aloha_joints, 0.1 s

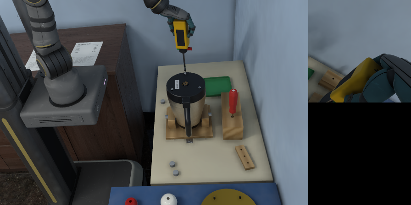R joints 48 -1 52 102 -7 40 23, 517 34 381, 6 10 -99, 97 -23 3, 36, tips 12 13 105, 18 62 105, 4 62 105. Torso joints 527. Base. Camera 550 -928 952, -13 73 -67, 99 6 -13
[0.840, -0.025, 0.904, 1.783, -0.129, 0.698, 0.408, 0.44, 0.012, 0.013, 0.105, 0.018, 0.062, 0.105, 0.004, 0.062, 0.105, 0.527, 0.000, 0.000, 0.000]

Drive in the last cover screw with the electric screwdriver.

[0.838, -0.017, 0.906, 1.791, -0.142, 0.685, 0.419, 0.26, 0.015, 0.047, 0.093, 0.017, 0.039, 0.098, 0.004, 0.047, 0.100, 0.527, 0.000, 0.000, 0.000]
